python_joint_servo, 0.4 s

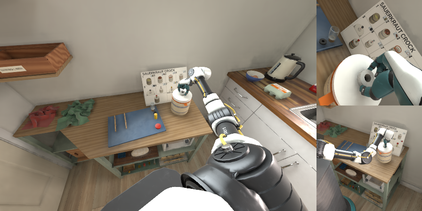R joints 31 48 70 60 -74 -31, 518 -554 997, 1 -2 -100, 97 26 0, 24, tips 16 18 124, 16 70 125, 6 43 71, -10 40 63, -21 39 57. Torso joints 431. Base. Head -32 46. Camera 61 -49 1535, 59 -36 -72, -53 -85 0
arm.servo_j([0.539, 0.843, 1.215, 1.039, -1.283, -0.541])
arm.gripper.move(0.024)
arm.move_thumb(0.016, 0.018, 0.124)
arm.move_index(0.016, 0.070, 0.125)
arm.move_middle(0.006, 0.043, 0.071)
arm.move_ring(-0.010, 0.040, 0.063)
arm.move_little(-0.021, 0.039, 0.057)
torso.move(0.431)
base.move(0.000, 0.000, 0.000)
head.move(-0.557, 0.804)

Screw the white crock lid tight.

arm.servo_j([0.427, 0.815, 1.379, 0.751, -1.215, -0.017])
arm.gripper.move(0.008)
arm.move_thumb(0.018, 0.044, 0.118)
arm.move_index(0.018, 0.049, 0.118)
arm.move_middle(0.006, 0.043, 0.066)
arm.move_ring(-0.010, 0.040, 0.060)
arm.move_little(-0.020, 0.039, 0.055)
